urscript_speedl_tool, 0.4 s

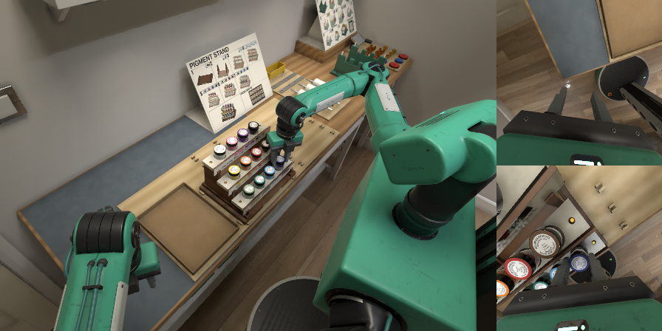R 169 724 694, 0 100 -1, 94 0 35, 37. L -177 613 211, 0 100 0, 94 0 34, 48. Camera 832, 6 74 67, 100 -8 0

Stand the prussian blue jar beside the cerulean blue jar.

speedl(in_tool([0.000, -0.001, 0.026, 0.00, 0.00, 0.00]), a=5) # right
rq_move(135) # right
speedl(in_tool([0.000, 0.000, 0.000, 0.00, 0.00, 0.00]), a=5) # left
rq_move(144) # left
